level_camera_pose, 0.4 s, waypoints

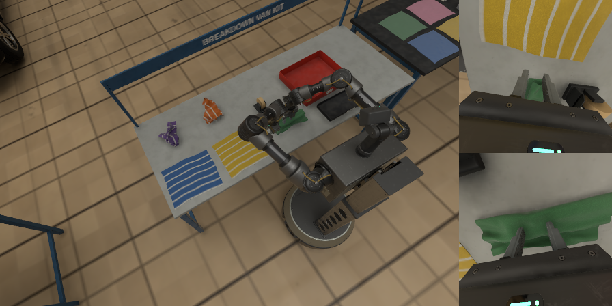R 265 1379 927, 0 100 0, 87 0 50, 44. L 136 1323 815, -7 99 12, -49 -14 86, 28. Base. Camera 1407, -8 89 45, 100 9 0
R566845482500600500587500550044 L534831454493599512451486586028 B500500500

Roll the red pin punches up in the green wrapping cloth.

R565846485500600500587500550044 L534831454492599513451484586028 B499500500
